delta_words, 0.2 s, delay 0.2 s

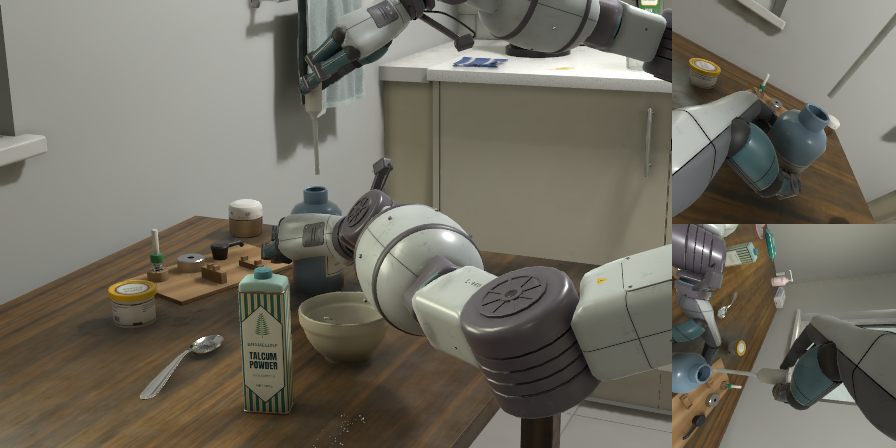R -37 257 1619, -70 64 32, -48 -8 -87, 10, tips 22 37 153, 24 79 155, 9 56 78. L -43 517 1621, 9 49 87, 99 -1 -10, 73, tips 21 -12 153, 30 -104 154, 6 -106 154. Base. Camera 585, -1 28 96, 100 3 0

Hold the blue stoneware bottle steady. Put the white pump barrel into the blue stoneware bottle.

R left 1 down 24 away 4 tipaway 1 tipleft 1 close 10t501506499i501494499m500500500 L right 0 close 15t501482498i500511499m500507499
